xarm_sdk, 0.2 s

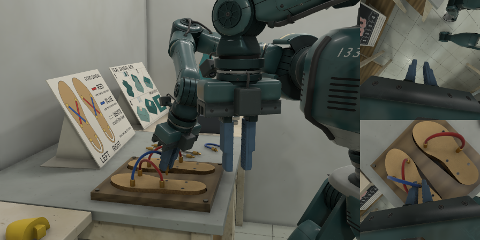R 426 -182 75, 17 -39 -91, -88 -47 3, 11. L 416 181 200, -1 1 -100, -99 11 1, 18. Base. Camera 649 640 375, -29 -93 -21, -95 30 0
right.set_servo_cartesian([425.7, -182.5, 75.4, 177.9, -24.8, -61.1])
right.set_gripper_position(84)
left.set_servo_cartesian([416.4, 180.9, 200.1, 179.5, 0.7, -96.1])
left.set_gripper_position(138)
base.move(0.0, 0.0, 0.0)

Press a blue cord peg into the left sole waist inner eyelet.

right.set_servo_cartesian([424.6, -182.6, 73.1, 179.4, -25.3, -60.4])
right.set_gripper_position(0)
left.set_servo_cartesian([416.2, 181.2, 200.1, 179.5, 0.8, -96.1])
base.move(0.0, -0.2, 0.0)
